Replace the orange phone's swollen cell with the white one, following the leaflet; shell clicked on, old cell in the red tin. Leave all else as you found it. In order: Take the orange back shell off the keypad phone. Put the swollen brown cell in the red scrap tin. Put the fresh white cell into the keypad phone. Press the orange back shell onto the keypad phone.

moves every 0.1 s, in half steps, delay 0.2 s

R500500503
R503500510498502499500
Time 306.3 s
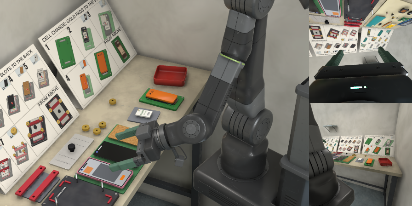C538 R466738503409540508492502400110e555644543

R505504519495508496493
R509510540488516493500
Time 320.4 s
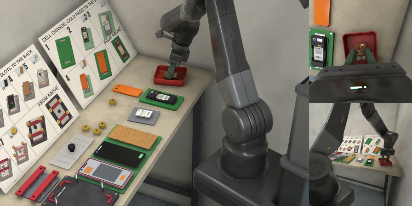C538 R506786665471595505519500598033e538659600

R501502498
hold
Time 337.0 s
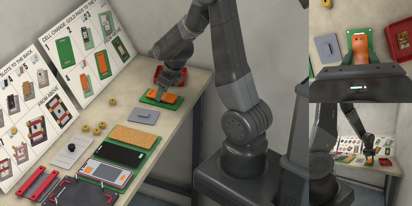C538 R497785631470594514543500590047e537650578

R501498498498500499515
hold
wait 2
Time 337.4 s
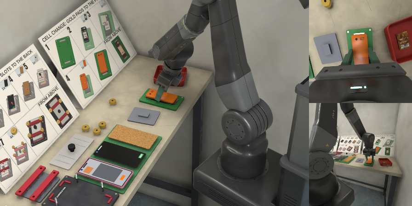C538 R497785631470594514543500590047e537650578

R501500498
hold
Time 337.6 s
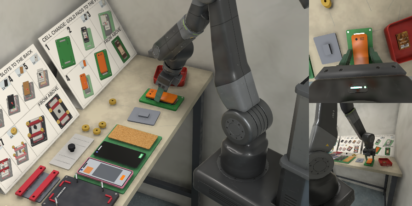C538 R497785631470594514543500590062e537650578

R501498498
R501486498
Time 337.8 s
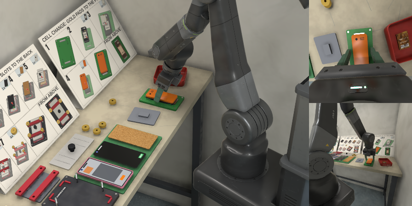C538 R497785631470595514543501590062e537650578

R504472498
R515448491502500501500
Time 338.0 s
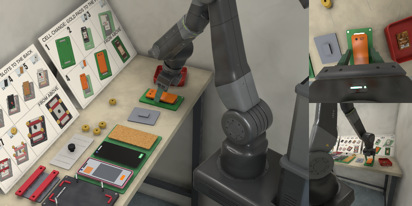C538 R498784631470595513543501590062e537650578

R528428487
R546424478
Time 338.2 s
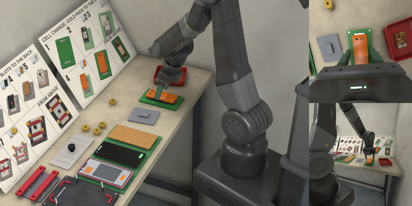C538 R498781630470595513543501590062e539649576

R555436472
R546454478
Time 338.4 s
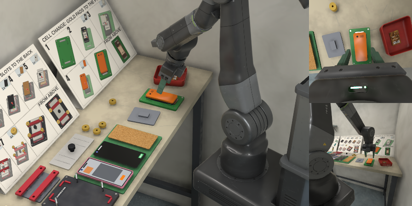C538 R501772629470594514543500590062e546646569

R528472487
R512488494
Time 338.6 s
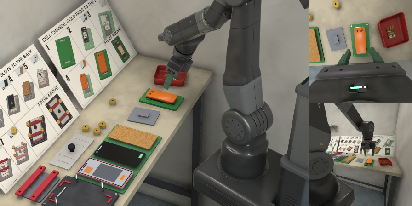C538 R508766626470594514543500590062e554644561

hold
hold
